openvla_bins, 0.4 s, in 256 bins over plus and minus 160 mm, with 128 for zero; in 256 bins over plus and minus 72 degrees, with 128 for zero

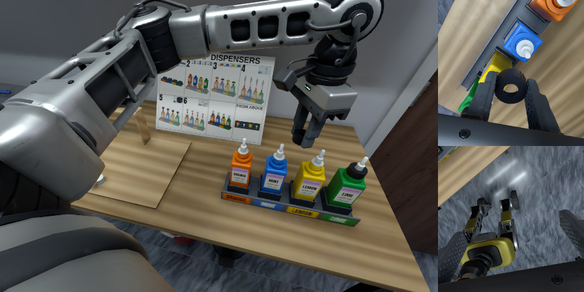R 331 16 21, 0 74 67, 80 40 -45, 110. L 174 -22 397, -1 75 67, -17 -66 73, 33. Base. Head 37 42. Camera 470, 0 -74 -67

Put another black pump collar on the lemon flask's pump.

128 128 128 128 128 128 255 165 136 125 128 120 122 52 128 128 128 128 128
